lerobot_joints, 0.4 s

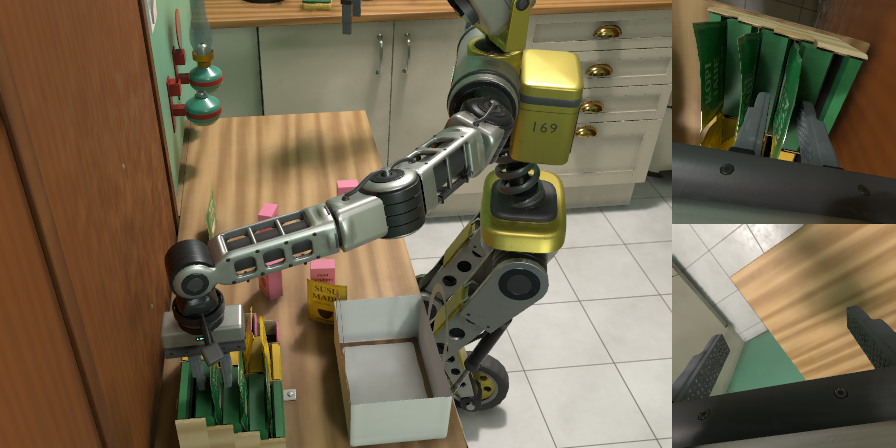R joints 146 66 -127 104 114 -101 33, 380 -349 308, 0 0 -100, 0 100 0, 110. L joints 107 71 -122 43 -75 86 78, 389 658 137, -4 -1 -100, 95 31 -4, 27. Torso joints 396. Base. Camera 61 1336 949, 17 -79 -59, -98 -21 0
{"right_j1.pos": 146.1, "right_j2.pos": 66.1, "right_j3.pos": -126.6, "right_j4.pos": 104.1, "right_j5.pos": 113.7, "right_j6.pos": -100.9, "right_j7.pos": 33.3, "right_grip.pos": 100, "left_j1.pos": 107.0, "left_j2.pos": 71.1, "left_j3.pos": -121.7, "left_j4.pos": 42.9, "left_j5.pos": -75.4, "left_j6.pos": 86.0, "left_j7.pos": 77.6, "left_grip.pos": 25, "t1.pos": 395.8, "forward.pos": 0.0, "left.pos": 0.0, "turn_left.pos": 0.0}

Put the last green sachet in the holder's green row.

{"right_j1.pos": 146.1, "right_j2.pos": 66.1, "right_j3.pos": -126.6, "right_j4.pos": 104.1, "right_j5.pos": 113.7, "right_j6.pos": -100.9, "right_j7.pos": 33.2, "right_grip.pos": 100, "left_j1.pos": 114.0, "left_j2.pos": 72.8, "left_j3.pos": -120.7, "left_j4.pos": 52.4, "left_j5.pos": -80.1, "left_j6.pos": 90.7, "left_j7.pos": 85.2, "left_grip.pos": 25, "t1.pos": 395.8, "forward.pos": -0.1, "left.pos": 0.0, "turn_left.pos": 0.0}
